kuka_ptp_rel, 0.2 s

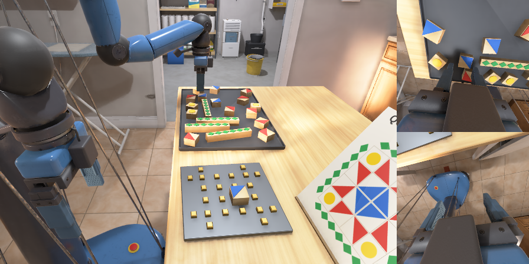R joints 10 -49 144 1 -89 -10, 171 -228 108, 10 0 -99, 0 -100 0, 94. L joints 34 0 104 0 -105 -35, 375 415 65, 0 0 -100, -2 -100 0, 45. Torso joints 802. Base. Camera 348 -501 406, 2 85 -52, 100 -2 1

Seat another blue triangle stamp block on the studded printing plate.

R: PTP_REL {A1 0.07, A2 0.04, A3 -0.02, A4 0.01, A5 -0.04, A6 -0.07}
L: PTP_REL {A1 -0.86, A2 0.18, A3 -1.50, A4 0.03, A5 1.28, A6 0.36}
